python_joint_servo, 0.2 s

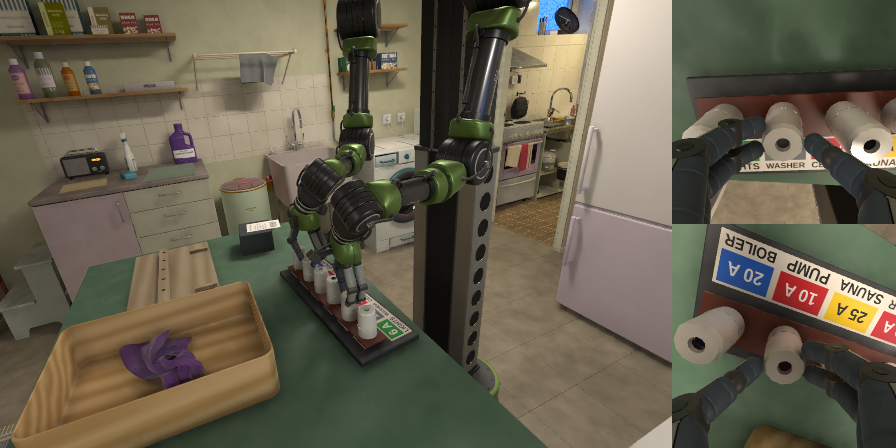R joints -35 10 83 -39 -104 -78, 471 -32 97, -1 0 -100, -29 96 1, 33, tips 0 -27 145, 12 23 147, -12 24 146. L joints 2 9 85 39 -104 79, 502 169 96, 0 0 -100, -27 -96 0, 33, tips 0 26 145, 12 -24 146, -12 -24 146. Torso joints 817. Base. Camera 902 686 529, -55 -74 -38, -78 62 -7
right.servo_j([-0.603, 0.180, 1.456, -0.677, -1.821, -1.369])
right.gripper.move(0.033)
right.move_thumb(0.000, -0.027, 0.145)
right.move_index(0.012, 0.023, 0.147)
right.move_middle(-0.012, 0.024, 0.146)
left.servo_j([0.034, 0.152, 1.489, 0.680, -1.822, 1.375])
left.gripper.move(0.033)
left.move_thumb(0.000, 0.026, 0.145)
left.move_index(0.012, -0.024, 0.146)
left.move_middle(-0.012, -0.024, 0.146)
torso.move(0.817)
base.move(0.000, 0.000, 0.000)

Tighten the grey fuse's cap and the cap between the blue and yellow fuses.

right.servo_j([-0.611, 0.088, 1.575, -0.687, -1.542, -1.742])
right.gripper.move(0.035)
right.move_thumb(0.000, -0.028, 0.145)
right.move_index(0.012, 0.023, 0.146)
right.move_middle(-0.012, 0.025, 0.146)
left.servo_j([0.043, 0.063, 1.600, 0.687, -1.552, 1.742])
left.gripper.move(0.035)
left.move_thumb(0.000, 0.027, 0.145)
left.move_index(0.012, -0.026, 0.146)
left.move_middle(-0.012, -0.026, 0.146)
